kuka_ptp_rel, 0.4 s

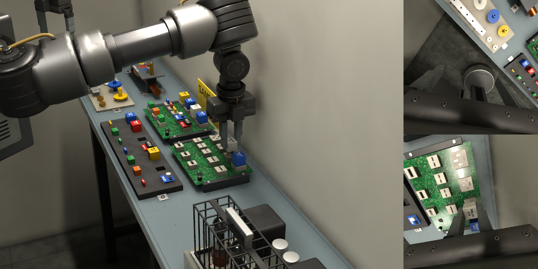R joints 104 36 -125 87 -64 12 -99, 570 -347 923, 0 0 -100, 86 -51 0, 25. L joints 122 28 -123 92 -72 28 151, 565 267 1086, 0 0 -100, 0 -100 0, 110. Torso joints 756. Base. Camera -451 -1056 1619, 69 54 -48, 61 -79 -2

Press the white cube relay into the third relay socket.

R: PTP_REL {A1 -0.55, A2 -0.06, A3 -0.05, A4 -0.25, A5 0.37, A6 -0.32, A7 -0.09}
R: GRIP(0.0)
L: PTP_REL {A1 0.02, A2 0.04, A3 0.01, A4 0.06, A5 0.00, A6 -0.02, A7 0.03}
